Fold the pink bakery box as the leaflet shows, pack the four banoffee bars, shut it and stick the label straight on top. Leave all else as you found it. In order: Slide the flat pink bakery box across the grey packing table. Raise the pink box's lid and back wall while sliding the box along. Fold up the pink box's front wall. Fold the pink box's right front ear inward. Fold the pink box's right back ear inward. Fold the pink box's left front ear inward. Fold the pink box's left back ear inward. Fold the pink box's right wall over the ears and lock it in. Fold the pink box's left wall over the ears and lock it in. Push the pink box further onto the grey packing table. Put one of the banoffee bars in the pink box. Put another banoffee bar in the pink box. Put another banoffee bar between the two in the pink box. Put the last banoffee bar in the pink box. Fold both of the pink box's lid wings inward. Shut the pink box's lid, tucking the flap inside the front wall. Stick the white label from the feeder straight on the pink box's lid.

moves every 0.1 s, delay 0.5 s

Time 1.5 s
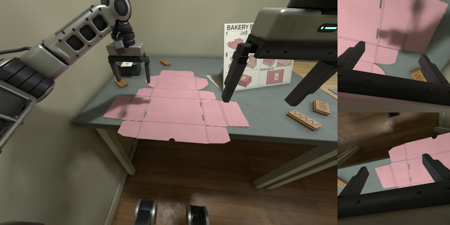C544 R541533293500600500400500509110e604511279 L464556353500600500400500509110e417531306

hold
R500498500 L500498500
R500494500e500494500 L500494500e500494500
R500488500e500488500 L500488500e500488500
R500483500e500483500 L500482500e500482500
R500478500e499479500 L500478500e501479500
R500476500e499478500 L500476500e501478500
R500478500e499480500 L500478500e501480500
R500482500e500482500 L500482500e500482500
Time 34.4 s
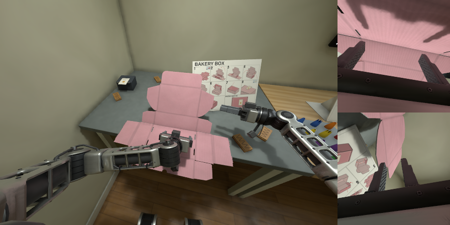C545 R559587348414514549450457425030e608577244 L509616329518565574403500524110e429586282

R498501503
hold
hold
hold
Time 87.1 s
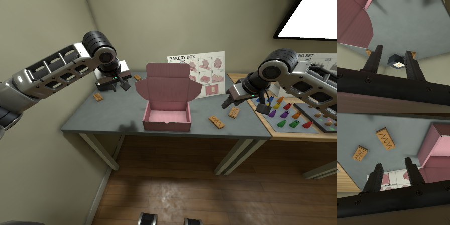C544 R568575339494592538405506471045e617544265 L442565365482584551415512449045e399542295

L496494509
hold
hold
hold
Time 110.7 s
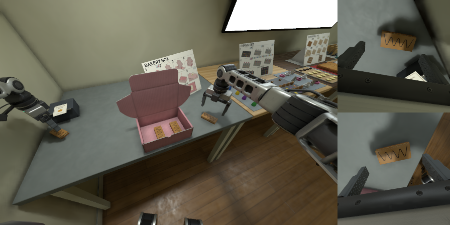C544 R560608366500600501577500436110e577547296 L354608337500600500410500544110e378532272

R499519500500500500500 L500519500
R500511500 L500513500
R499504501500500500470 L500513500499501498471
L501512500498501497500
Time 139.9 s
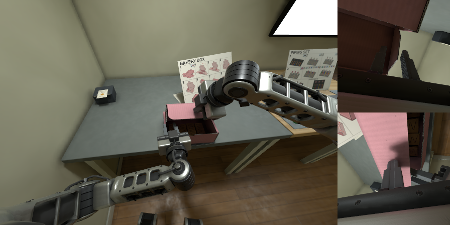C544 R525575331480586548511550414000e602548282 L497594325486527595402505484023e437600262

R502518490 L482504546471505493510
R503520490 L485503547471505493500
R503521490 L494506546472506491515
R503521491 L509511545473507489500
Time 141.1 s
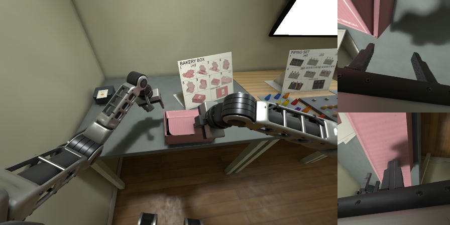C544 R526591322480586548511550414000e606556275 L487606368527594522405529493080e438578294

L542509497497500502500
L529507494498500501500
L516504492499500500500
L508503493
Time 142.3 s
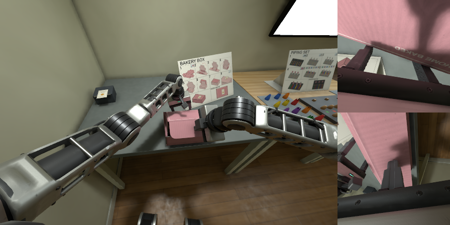C544 R527592321480586547511550414000e606556275 L518613366526596512404527492080e465565299

R498506509
R498506508
R498508505e499500501
R499511502
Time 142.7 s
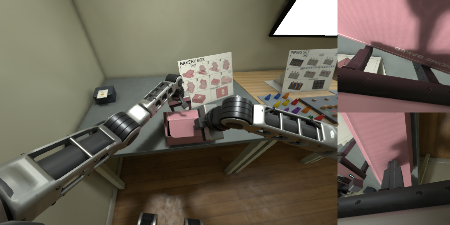C544 R526593324480586547511550414000e605556275 L518613366526596512404527492080e465565299

R499513500
R499515498
R499516497
R499515497
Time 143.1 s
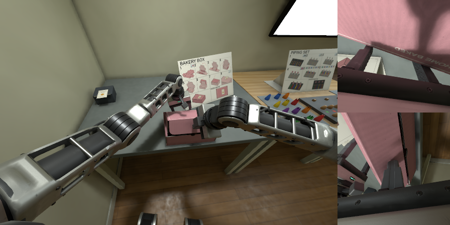C544 R526595326480586547511550414000e604557276 L518613366526596512404527492080e465565299

R499514497
R499512497
R499507498
hold
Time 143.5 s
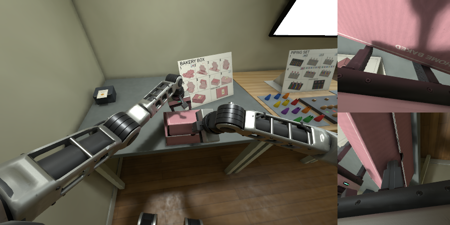C544 R526601325480586547511550414000e605559274 L518613366526596512404527492080e465565299

hold
R500490494499499500500
R501476488497499500500 L500501498
R500460495494500499500 L491493502501499500500
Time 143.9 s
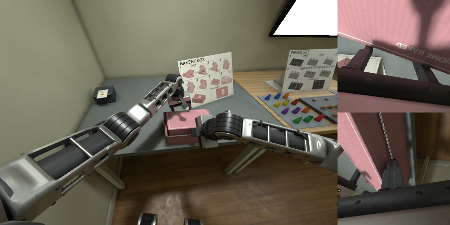C544 R527605323480586547510550414000e605561272 L518613366526596512404527492080e465565299

R499453506490500499500 L481485505503499501489
R497470519485500498500 L471477505506499502500
R496495525483500498500 L463472502508499503483
R497514517488500499500 L458470499509500504500
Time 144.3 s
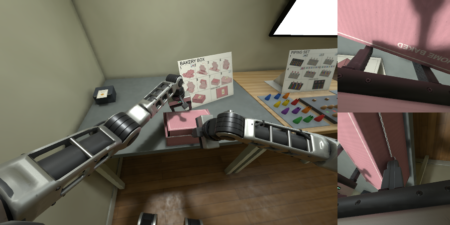C544 R527598320480587545511547413000e606559273 L518613366526596512404527491080e465565299

R499523506 L455469497510500504485e462511497
R500528500 L455467497510499504500e462507498
R500527500 L458470497509499505500e467503498
R501524500 L474482498506500503500
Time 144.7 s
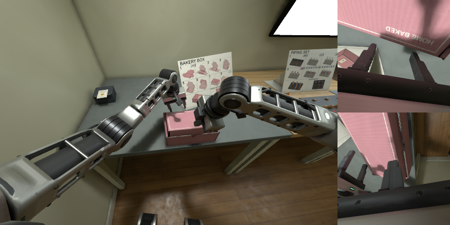C544 R526589328483595525512528405000e600551282 L505602367523595522403525493055e455570298

R501520501 L491494500502500501500
R501515501500500500500
R500512500
R500507500 L500500500
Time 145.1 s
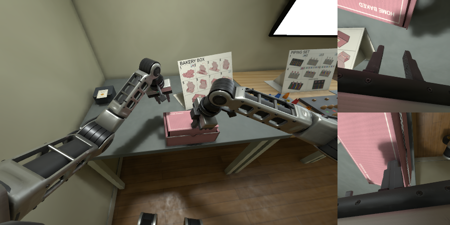C544 R526600328483596524512526404000e598556282 L487588366517592535402520495040e440573297

R501500500
R507484501
R516468503499500501500
R533466509498499504500
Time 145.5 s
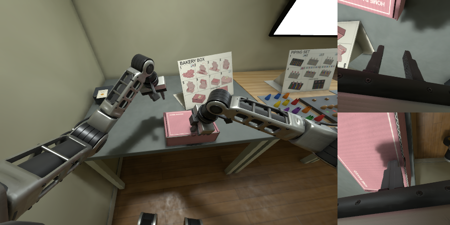C544 R526606328483596524512526404000e598558280 L486588366517592536402520495040e438573297

R550475514496498506500
R559480517496498507500
R555481516496498506500
R534488510498499504500
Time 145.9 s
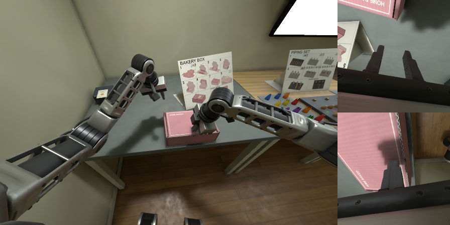C544 R531597329481596523512525404000e601555280 L486588366517592536402520495040e438573297

R511496504
hold
hold
hold
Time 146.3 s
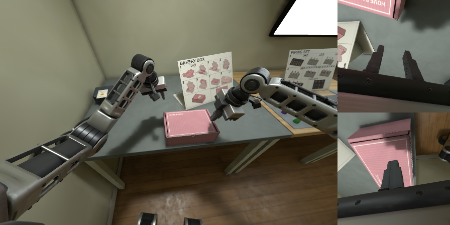C544 R552589336473595517512521403000e612549271 L486588366517592536402520495040e438573297

hold
R491498520506508498530e493497510 L505505473502504497460
R483496539513516495500 L511509446505508494500
R479495546517518494500 L512512435506510492500
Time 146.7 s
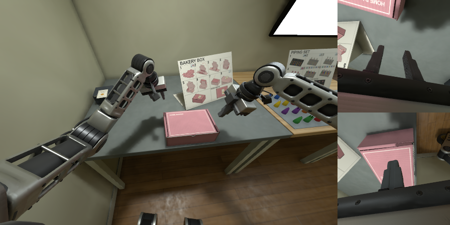C544 R555588337471594517512521403000e613548270 L486588366517592536402520495040e438573297

R480495546517518495500 L513512435505511492500
R481494546517519495500 L514514435502513492500
R480493546517519495500 L514517434499516492500
R480493546517519495500 L514521434495520491500
R481493545517519495500 L515524433491523491500
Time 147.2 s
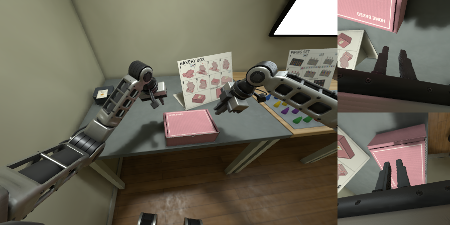C544 R550587347479592532499532405030e607549277 L489591351525589539403525504000e432585286

R481493544518519495500 L514525433489524492500
R482493541517518495500 L513523437490523492500
R489495526511511497500 L508514460493515494500
L502505486
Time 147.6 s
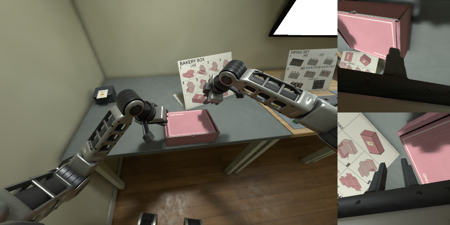C544 R542585367498582556478555419030e592550288 L495597323543584534410536524000e424595267

hold
R500501500500500500500
L500500500
R499500500
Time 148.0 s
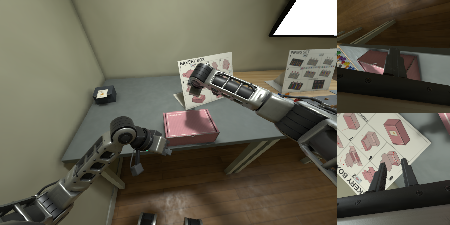C544 R534582385521566572464574443030e575550296 L501607295560580504428552546000e418598254

hold
B502500506
B504500516
B507500527
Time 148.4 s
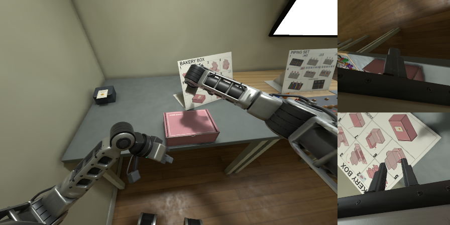C544 R534582386522565572464574444030e574550296 L501607295560580503428553546000e417597254

R499500500 B510500538
L499500500 B513501548
R498501501 B516501557
B518501565
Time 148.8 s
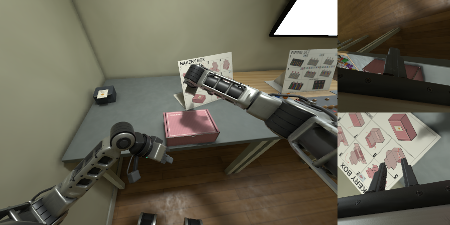C544 R534582386521565572464574444030e573550297 L501607295560580503428552546000e417598254

B519501571
B519501575
B520502577
B521502578
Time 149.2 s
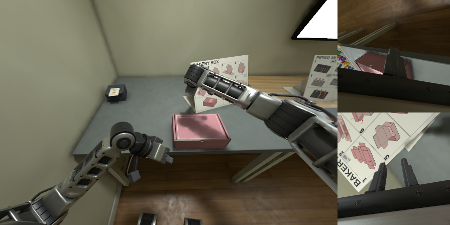C544 R533582386521566572464574444030e574550296 L501607295560580503428553546000e417597254

B521501577
B520501575
R500499499 L500500500 B518501571
B517501565
